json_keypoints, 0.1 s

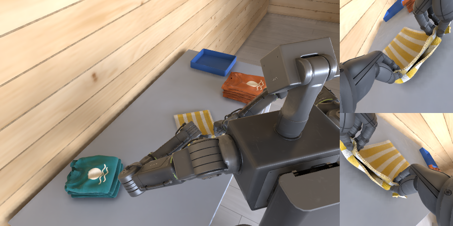R 433 8 65, 0 0 -100, 99 11 0, 0, tips 14 33 105, 18 46 106, 4 45 105, -10 39 102, -23 41 92. L 434 146 65, 1 -1 -100, -99 17 -1, 0, tips 14 -34 104, 18 -45 106, 4 -42 104, -11 -38 102, -23 -40 92. Base. Camera -308 375 981, 72 -13 -68, -22 -97 -5
{"right": {"points": [432.9, 7.4, 184.9, 423.4, 6.7, 64.9, 443.2, 8.9, 65.0], "thumb": [14.2, 33.0, 104.7], "index": [18.2, 46.3, 105.9], "middle": [4.0, 44.5, 104.8], "ring": [-10.1, 39.2, 102.1], "little": [-23.4, 40.8, 91.8]}, "left": {"points": [433.2, 146.6, 185.1, 424.1, 147.6, 65.0, 443.8, 144.2, 65.2], "thumb": [14.1, -34.0, 103.8], "index": [18.3, -45.0, 106.1], "middle": [4.1, -42.5, 103.8], "ring": [-10.9, -38.4, 101.7], "little": [-23.3, -39.7, 91.7]}, "base": [0.0, 0.0, 0.000]}

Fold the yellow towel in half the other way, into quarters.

{"right": {"points": [435.4, 7.4, 187.8, 425.2, 6.7, 67.8, 445.1, 8.8, 67.8], "thumb": [17.3, 64.7, 87.0], "index": [16.1, 27.8, 97.4], "middle": [3.5, 37.2, 100.5], "ring": [-10.1, 39.7, 102.0], "little": [-23.3, 41.3, 91.8]}, "left": {"points": [435.5, 145.4, 186.9, 425.5, 147.3, 66.9, 445.2, 143.9, 66.9], "thumb": [17.6, -62.8, 87.3], "index": [15.7, -26.2, 96.4], "middle": [3.8, -36.9, 100.6], "ring": [-10.8, -39.1, 102.6]}}
